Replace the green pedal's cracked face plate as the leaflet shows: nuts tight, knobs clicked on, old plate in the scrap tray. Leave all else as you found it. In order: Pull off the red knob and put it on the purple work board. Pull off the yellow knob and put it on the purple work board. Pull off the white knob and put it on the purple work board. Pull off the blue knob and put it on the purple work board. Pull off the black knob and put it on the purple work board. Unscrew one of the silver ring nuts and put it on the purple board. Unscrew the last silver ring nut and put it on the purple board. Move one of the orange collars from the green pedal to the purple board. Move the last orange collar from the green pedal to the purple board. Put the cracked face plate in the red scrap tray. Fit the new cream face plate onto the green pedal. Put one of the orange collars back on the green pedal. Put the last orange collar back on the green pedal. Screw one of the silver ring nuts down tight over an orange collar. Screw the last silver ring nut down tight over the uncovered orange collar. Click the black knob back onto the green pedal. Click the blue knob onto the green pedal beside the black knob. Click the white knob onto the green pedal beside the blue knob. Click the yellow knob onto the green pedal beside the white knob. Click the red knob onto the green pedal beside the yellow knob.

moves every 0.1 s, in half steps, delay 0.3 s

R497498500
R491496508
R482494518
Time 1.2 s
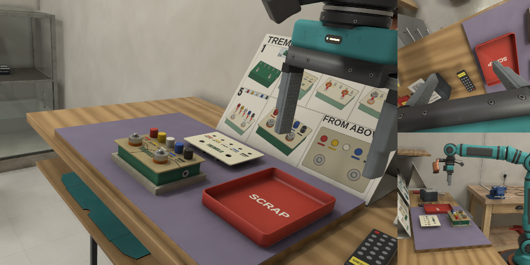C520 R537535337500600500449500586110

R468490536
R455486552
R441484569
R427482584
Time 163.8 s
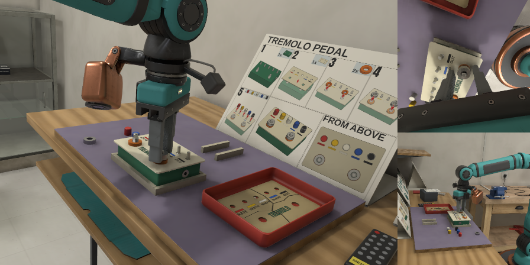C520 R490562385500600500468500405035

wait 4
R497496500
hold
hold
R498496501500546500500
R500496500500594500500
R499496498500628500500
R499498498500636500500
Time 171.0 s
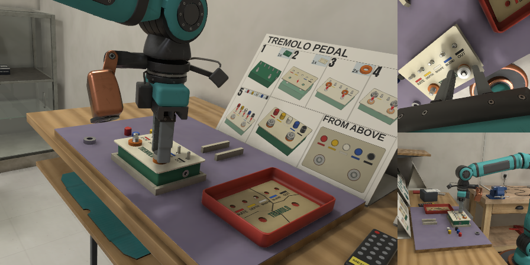C520 R490562385500600501536501407035

R499498498500500500465
hold
hold
hold
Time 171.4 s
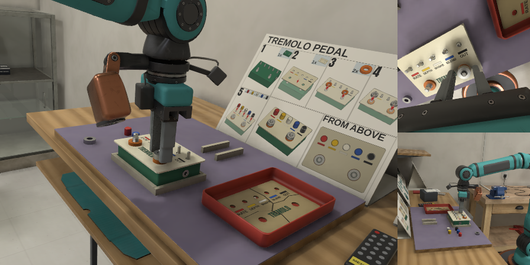C520 R490563386500600500544500410035

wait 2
R499496498500544500500
R499496498500590500500
R499498498500622500500
R499498498500630500500
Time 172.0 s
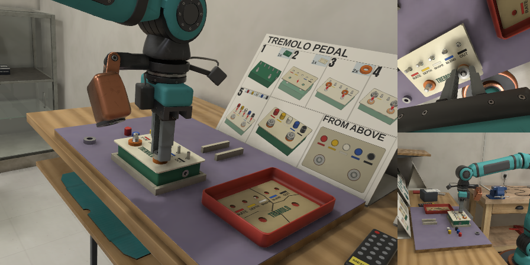C520 R490563385500600500545500410022

R499498498500632500500
R499498498501634502500
R499498498500634500500
R499498498500632500500
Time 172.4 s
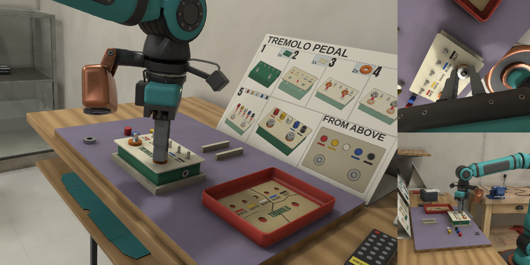C520 R490563385500600500485500401022

R499498498500632500500
R499498498502632499500
R499498498502634499500
R499498498502634499500
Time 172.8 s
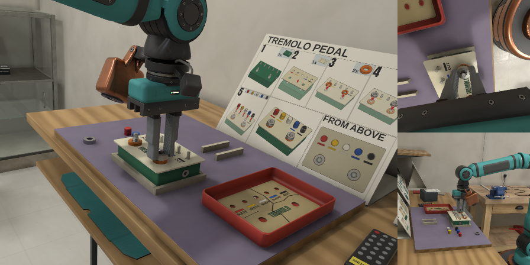C520 R490563386500600500418500443022

R499498498500634500500
R499498498500634500500
R499498498500632500500
R499498498500632500500
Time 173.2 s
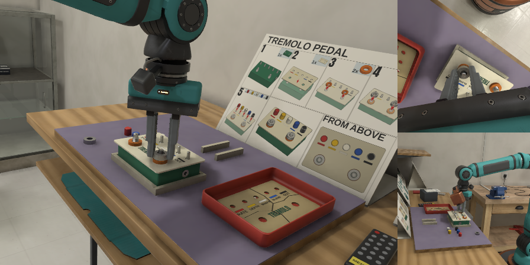C520 R490563386500600500402500519022

R499498498500632500500
R499498498500634500500
R499498498500634500500
R497498500500634500500
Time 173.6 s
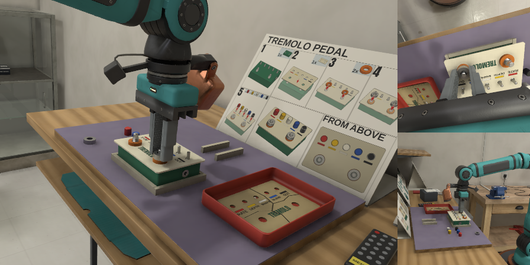C520 R490563386500600500446500584022

R497498500500632500500
R497498500500632500500
R497498500500634500500
R499498498500628500500
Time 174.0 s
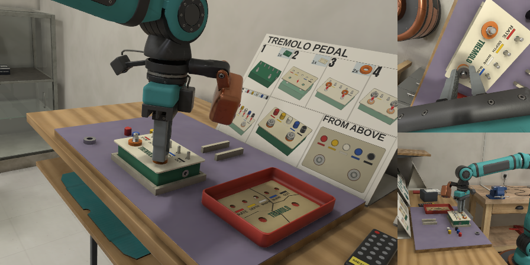C520 R490563385500600500523500597022

R499498498500602500500
R499498498498568501500
R500498500498538501500
hold
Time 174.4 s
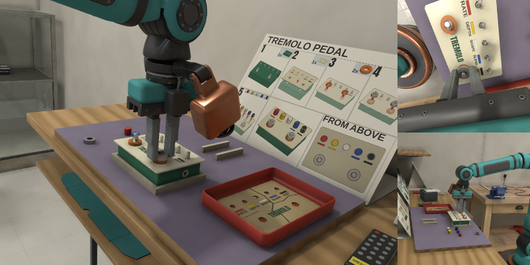C520 R490563385500600501585499552022

hold
hold
hold
R499498498502502499512
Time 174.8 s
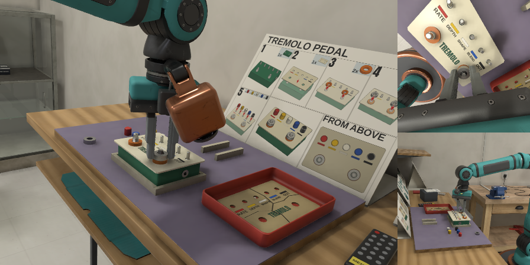C520 R490563385500600500597500525024

hold
hold
R499496498
hold
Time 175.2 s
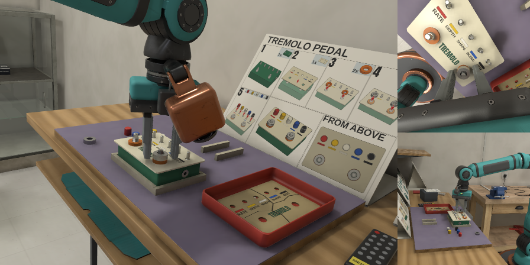C520 R490563386500600500597500524036

hold
R499484498
R496472501500496500500
R481462514500478500500
R462464530500452500500
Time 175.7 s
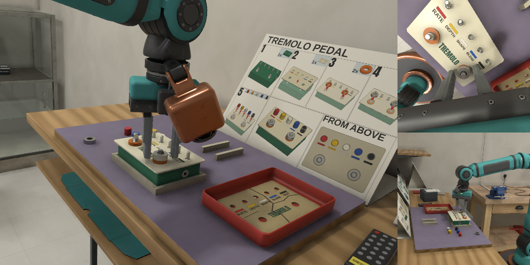C520 R490563385500600500597500523036

R439474552500418500500
R418488571500390500500
R402504585500374500500
R390516593500368500500
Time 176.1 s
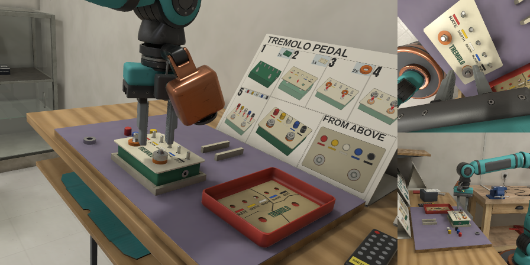C520 R486557389500600500592500540036

R387526595501366502500
R390532593501366502500
R403536584501366502500
R415540570501370502500
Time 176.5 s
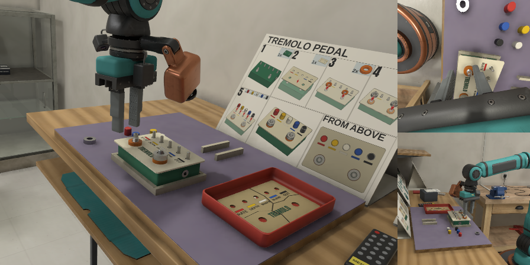C520 R470558404501600499540500591036

R438542551501390502500
R458540534501414502500
R477532517501448502500
R490522506
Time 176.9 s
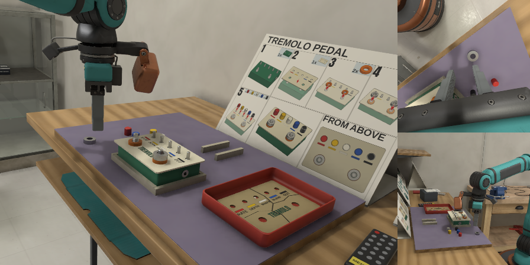C520 R454565418501600499463501593036

hold
hold
hold
hold
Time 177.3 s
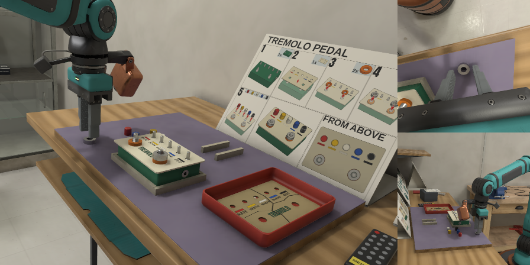C520 R450570422500600499436501577036

hold
hold
R499498496
hold
hold
R500498497
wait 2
R502502499
R502508499
R502512499
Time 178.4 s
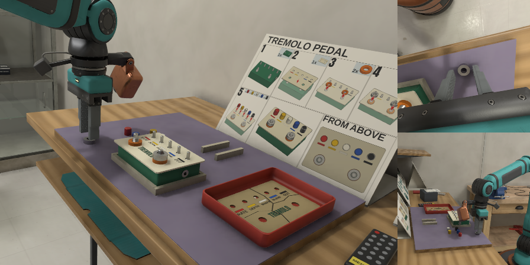C520 R450571421500600500437500577036

R500514497
R500512497
R499510498
hold
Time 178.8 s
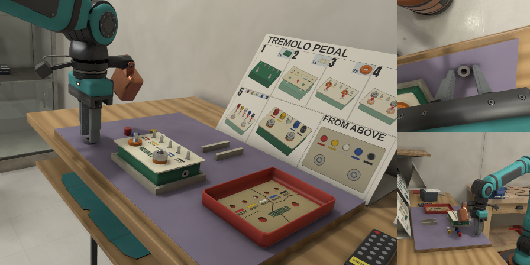C520 R450573422500600499437500577036

hold
R500498497
R500498497501500502464
hold
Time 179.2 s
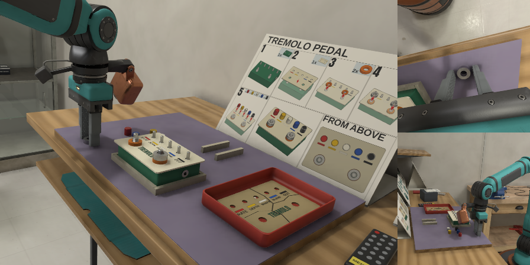C520 R450574422500600500437500577036

hold
hold
hold
hold
R500484497
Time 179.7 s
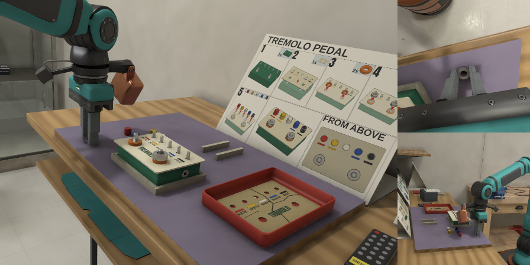C520 R450575422499600500437500577022

R500474497502496499500
R505466493502478499500
R509466489502452499500
R520466483500420500500
R526466478500396500500
R535466473500382500500
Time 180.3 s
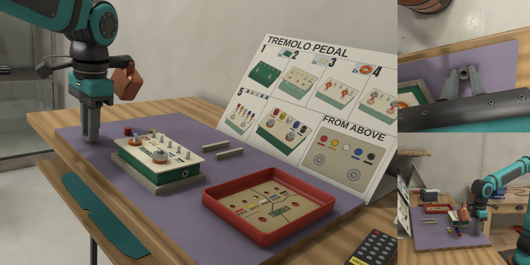C520 R450572421500600500434500575022

R541464468500380500500
R544466465500378500500
R545466464499378498500
R545470464499378498500
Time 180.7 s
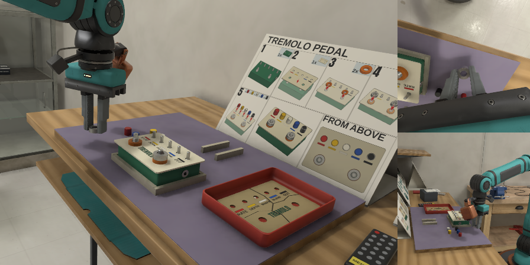C520 R454566418500600501404500528022

R547470462499378498500
R547472462500378500500
R547474462500378500500
R545478464500378500500
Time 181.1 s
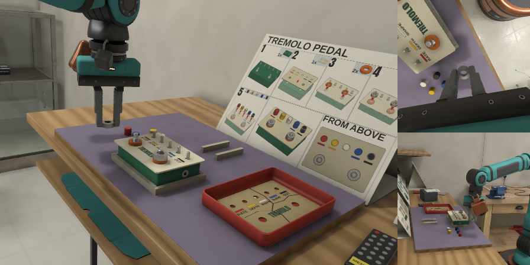C520 R462561413500600500410500457022

R544484465499376498500
R538488470499378498500
R530496477499394498500
R521504482499416498500
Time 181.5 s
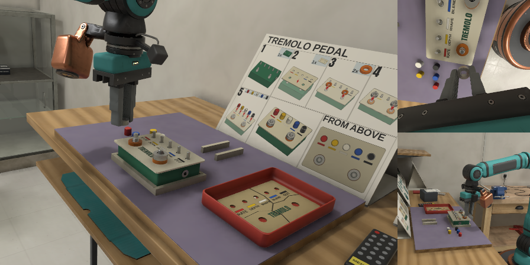C520 R470556406500600501463501407022

R512510490499448498500
R505510493
R500506497
hold
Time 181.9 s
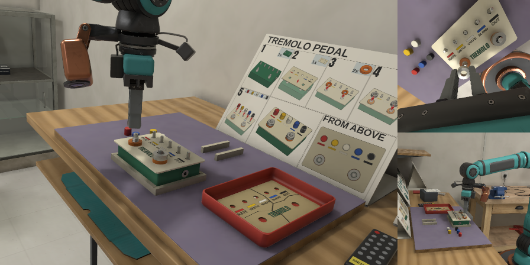C520 R476556402500600500527500404022

hold
hold
R497506500
R497514500
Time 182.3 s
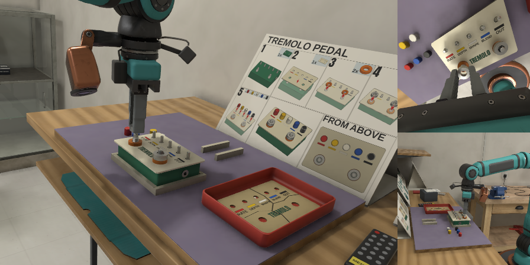C520 R477557402500600500537500407022

R497520500500498500500
R499522498
R499518498
R499512498
R499506498
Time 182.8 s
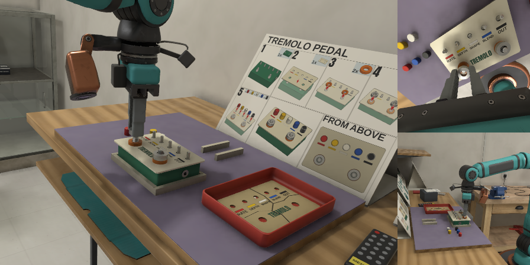C520 R477560402500600500537500407022

R499502498
hold
hold
R499502498500544500500
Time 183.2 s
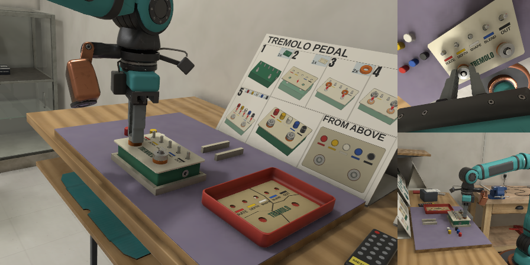C520 R477562402500600500538500407022

R499502498500588500500
R499502498501620502500
R499502498501630502500
R499502498500632500500
R499502498500632500500
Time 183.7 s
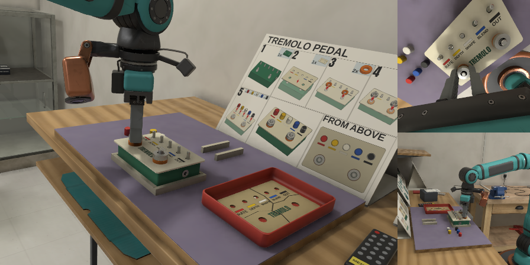C520 R477562402500600500508500400022

R499502498500632500500
R499502498500634500500
R499502498502634499500
R499502498502634499500
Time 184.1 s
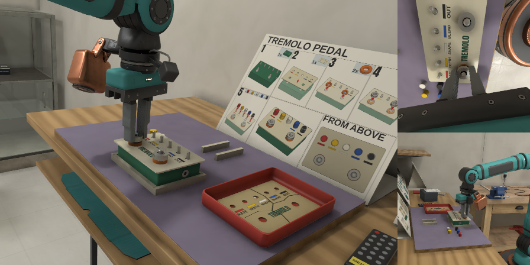C520 R477562402500600500435500424022

R499502498500632500500
R499502498500632500500
R499502498500632500500
R499502498500632500500
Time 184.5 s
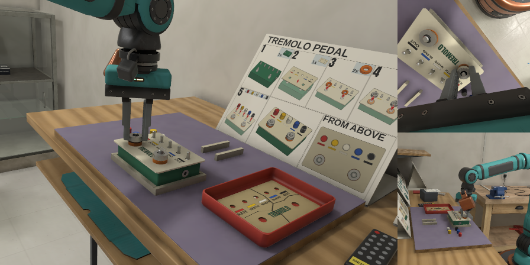C520 R477562402500600500400500494022

R499502498500632500500
R499502498500632500500
R499502498500634500500
R499502498500634500500
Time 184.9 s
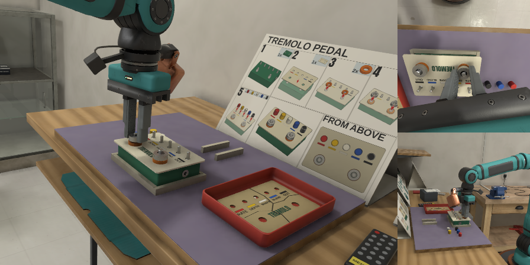C520 R477562402500600500425500566022

R499502498500634500500
R499502498500632500500
R499502498500632500500
R499502498500632500500
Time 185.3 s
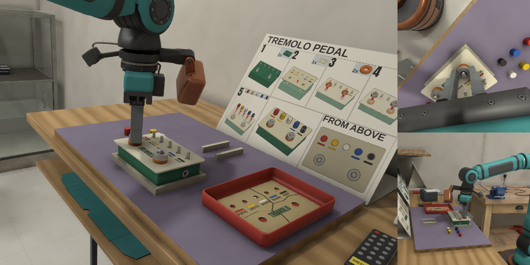C520 R477562402500600500495500600022

R499502498500632500500
R499502498500632500500
R499502498500632500500
R499502498500628500500
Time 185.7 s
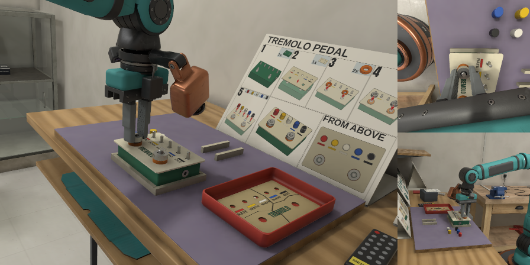C520 R477562402500600500568499573022

R499502498500602500500
R499502498501568502500
R499502498501536502500
hold
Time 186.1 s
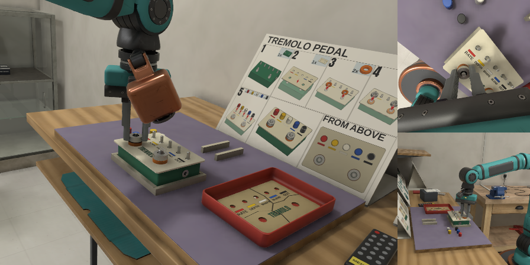C520 R477562402501600500600499505022

hold
hold
hold
R499502498500500500513
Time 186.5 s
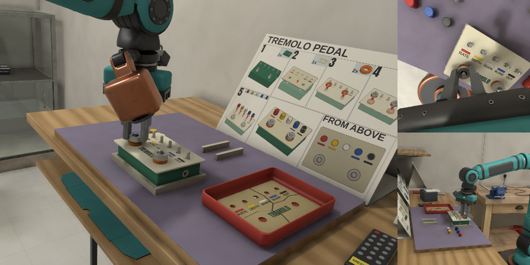C520 R477562402500600500599500483022

hold
hold
hold
R499496498500474500500
R499496498500430500500
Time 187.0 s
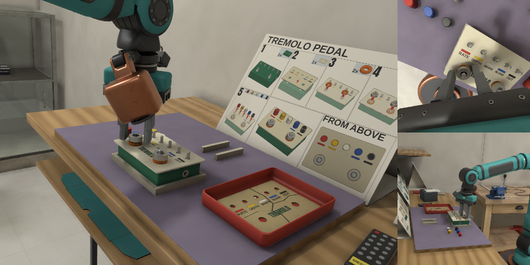C520 R477563402500600500599500483035

R499498498500390500500
R499498498500370500500
R499498498500364500500
R499496498500362500500
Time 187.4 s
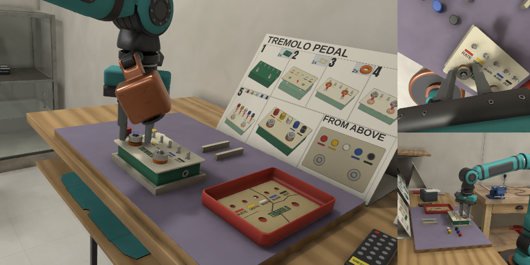C520 R477563402500600500600500507035

R499496498500362500500
R499496498502362499500
R499498498502362499500
R500496497502362499500
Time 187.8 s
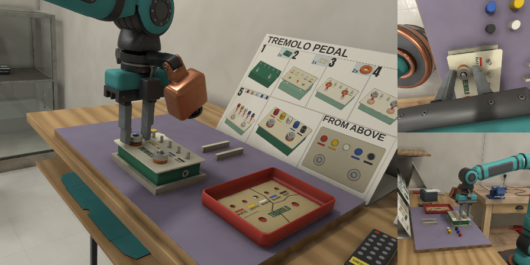C520 R477563402500600500563500577035

R500496497500362500500
R500496497500360500500
R499498498500360500500
R497498497501362502500
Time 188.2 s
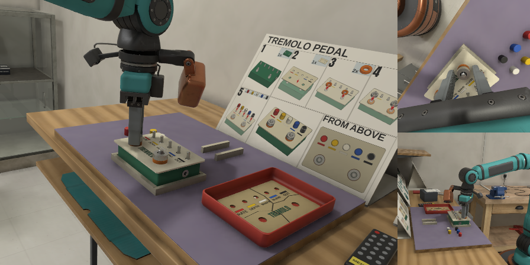C520 R477563402500600500485500599035

R497496497501362502500
R499496498501362502500
R499496498500362500500
R499498498500362500500
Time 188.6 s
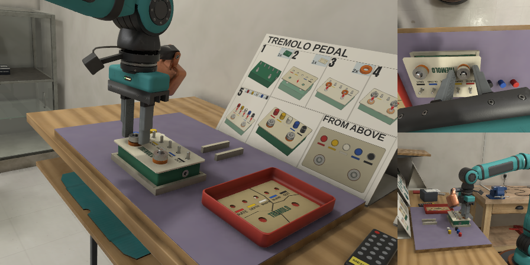C520 R477563402500600500416500555035

R500498497500362500500
R500498497500362500500
R500496497500362500500
R499496498500362500500
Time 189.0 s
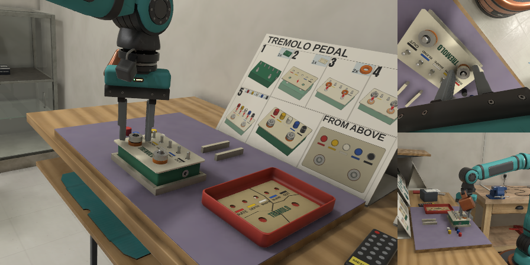C520 R477562402500600500403500475035

R499496498500380500500
R499498498500414500500
R499498498500450500500
R499498498500476500500
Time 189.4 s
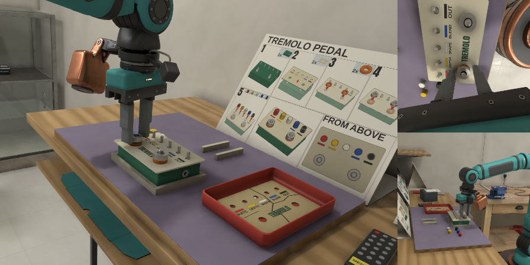C520 R477562402500600500454500411035

hold
hold
R499498498500500500465
hold
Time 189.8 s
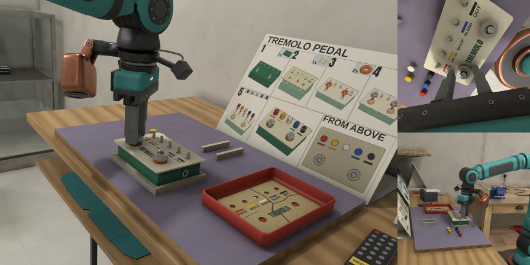C520 R477562402500600500483500401035

hold
hold
hold
hold
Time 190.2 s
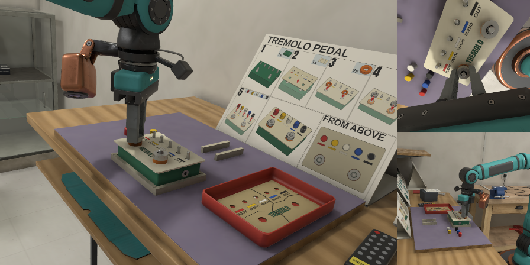C520 R477562402500600500484500401023

R499496498500548500500
R499496498500594500500
R499498498500628500500
R499498498500636500500
R499498498500638500500
R499498498501638502500
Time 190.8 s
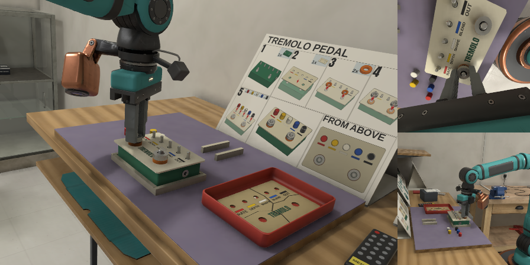C520 R477562402500600500461500408022

R499498498501638502500
R499498498500638500500
R499498498500638500500
R499498498500638500500
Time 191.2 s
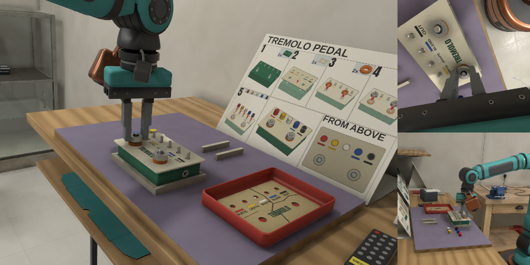C520 R477562402500600500406500467022

R499498498500638500500
R499498498500638500500
R499498498500638500500
R499498498500638500500
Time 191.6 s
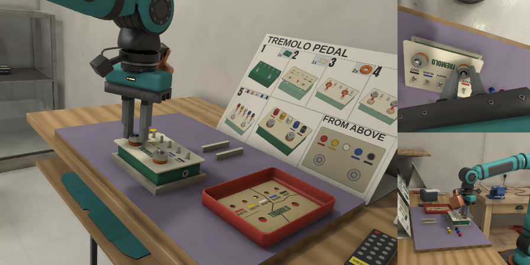C520 R477562402500600500412500547022

R499498498500638500500
R499498498500640500500
R499498498500640500500
R499498498500638500500
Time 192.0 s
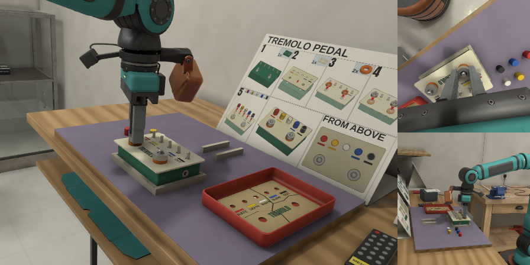C520 R477562402500600500476500597022

R499498498500638500500
R499498498500638500500
R499498498500638500500
R499498498500632500500
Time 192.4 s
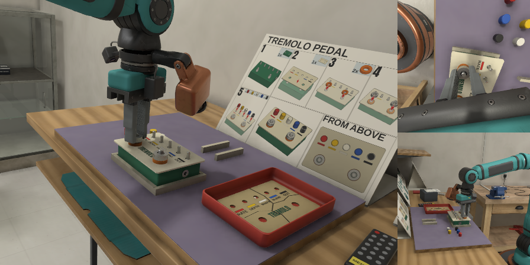C520 R477562402500600500556500583022

R499496498500604500500
R499496498500570500500
R499496498500536500500
hold
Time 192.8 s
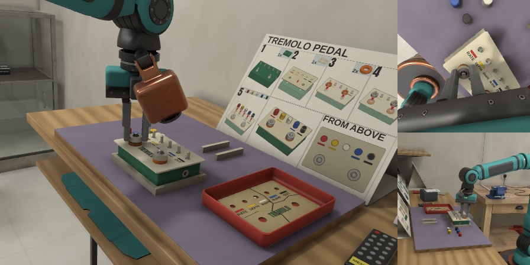C520 R477563402500600500599500515022

hold
hold
hold
hold
